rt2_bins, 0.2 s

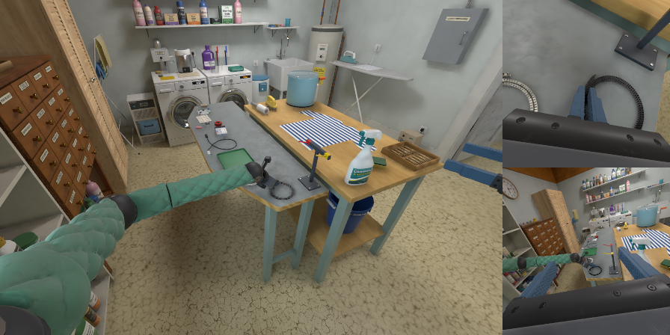R 656 -288 1251, 58 81 -7, 81 -59 -2, 110. L 959 167 816, 63 -35 -69, -49 -87 0, 8. Camera 146 26 1508, 77 25 -59, 31 -95 0

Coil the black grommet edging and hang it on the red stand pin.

0 128 128 128 128 128 128 0 126 127 137 128 128 129 255
